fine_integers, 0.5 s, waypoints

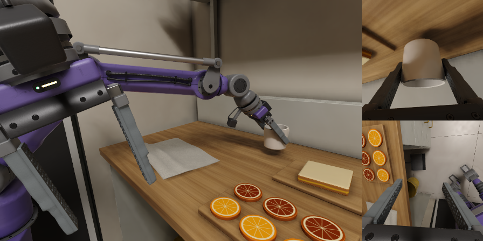R 394 -29 182, 21 15 -97, -77 -58 -26, 80. L 728 459 68, 61 19 -77, -31 95 0, 72. Camera 505 -206 310, -14 96 -25, 99 13 -7
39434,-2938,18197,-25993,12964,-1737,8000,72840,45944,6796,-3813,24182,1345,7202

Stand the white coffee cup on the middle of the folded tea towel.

39417,-2938,18179,-25990,12962,-1739,8000,53475,47621,8150,-2598,24308,933,6208
